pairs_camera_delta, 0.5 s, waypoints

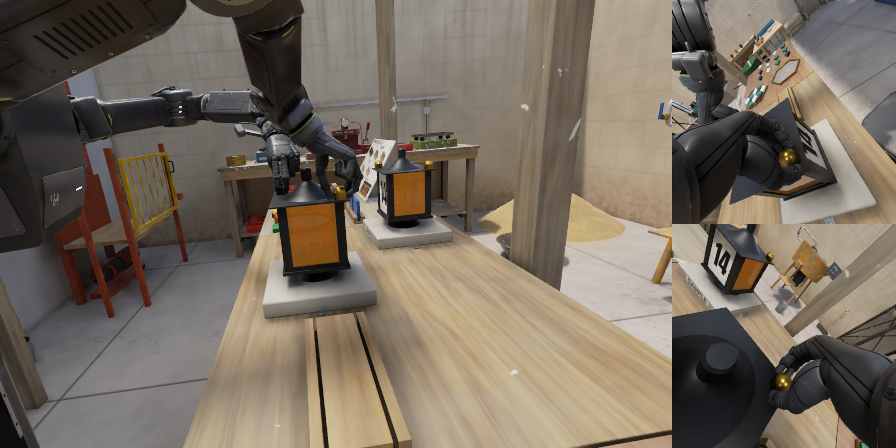R 5 -62 637, 8 96 28, 94 -17 30, 22, tips 11 22 104, 20 54 104, 4 59 106, -9 36 47, -18 35 43. L -121 -80 733, 8 96 26, -33 -22 92, 22, tips 17 -20 104, 21 -54 105, 6 -57 105, -9 -36 47, -19 -35 43. Base. Camera 339, -8 -96 -28

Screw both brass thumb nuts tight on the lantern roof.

R: position x=+0 y=+0 z=+0 grip=+18 thumb thumb_x=+1 thumb_y=-10 thumb_z=+0 index index_x=+0 index_y=+12 index_z=+1 middle middle_x=+1 middle_y=+7 middle_z=+0 ring ring_x=+1 ring_y=-2 ring_z=+6 little little_x=+0 little_y=-2 little_z=+4 | L: position x=+0 y=+0 z=+0 rotation rx=+0.0 ry=+0.0 rz=+0.1 grip=+18 thumb thumb_x=-4 thumb_y=+8 thumb_z=+0 index index_x=-2 index_y=-12 index_z=+0 middle middle_x=-1 middle_y=-10 middle_z=+0 ring ring_x=+0 ring_y=+2 ring_z=+6 little little_x=+1 little_y=+3 little_z=+5 | base forward=+0 left=+0 turn_left=+0.0
